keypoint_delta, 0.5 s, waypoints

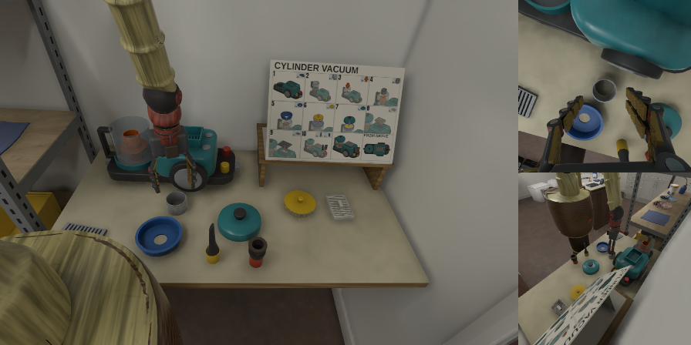R -202 596 619, -1 100 -1, 91 2 41, 83. Camera 703, 5 65 76, 100 -8 0

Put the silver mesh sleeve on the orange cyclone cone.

R497530499501501501501500502
